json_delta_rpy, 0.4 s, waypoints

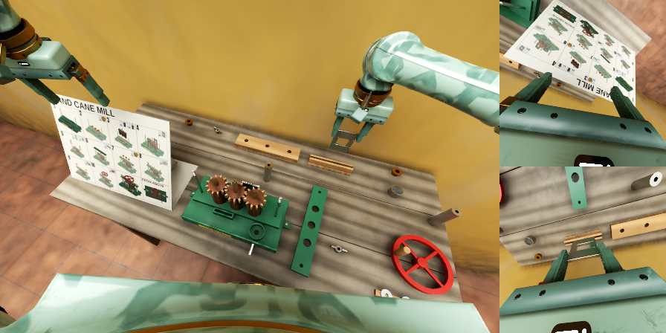R 520 -241 228, 3 -3 -100, 28 96 -3, 55. L 484 426 340, 15 1 -99, -1 100 1, 110. Base. Camera 125 5 622, 57 4 -82, 6 -100 0

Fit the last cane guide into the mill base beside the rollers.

{"right": {"position": {"x": -72.3, "y": 126.8, "z": 37.4}, "rotation": {"roll": -2.0, "pitch": -3.1, "yaw": 0.3}, "grip": 0.41}, "left": {"position": {"x": -0.1, "y": -0.1, "z": 0.2}}}
